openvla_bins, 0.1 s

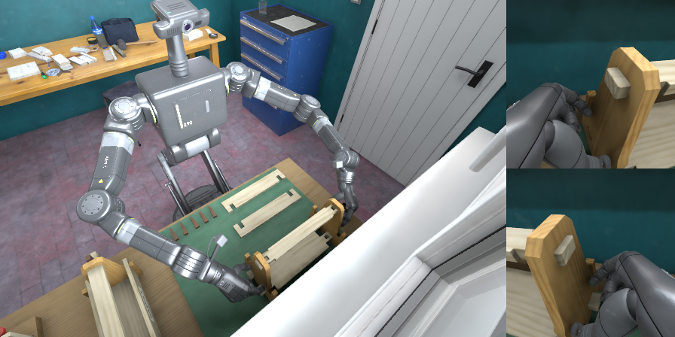R 6 334 744, 54 18 82, 59 61 -52, 37, tips 15 11 124, 15 82 125, 6 44 74, -10 41 66, -22 39 60. L 289 180 882, -56 78 28, -59 -61 52, 38, tips 15 -10 124, 15 -83 125, 6 -43 74, -10 -40 66, -22 -39 59. Base. Camera 880, 1 -66 -75

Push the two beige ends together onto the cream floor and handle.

129 127 128 128 128 128 97 128 128 128 128 128 128 128 128 128 128 128 128 128 128 128 125 129 127 128 128 128 75 128 122 128 128 134 128 128 128 127 128 128 126 129 128 127 128 128 128
